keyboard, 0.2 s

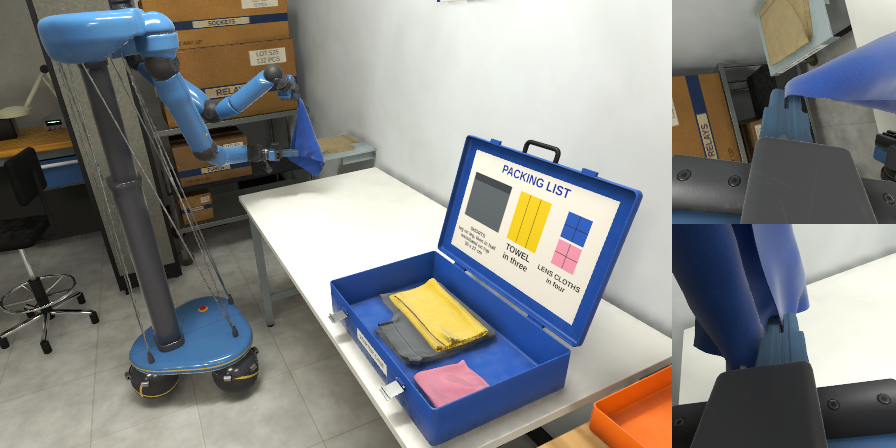R -228 616 2067, 100 8 3, 3 -1 -100, 2. L -203 369 2088, 28 57 77, -20 82 -53, 2. Base. Camera 850, -3 43 90, 100 7 0

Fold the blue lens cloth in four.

R> x2 L> z2
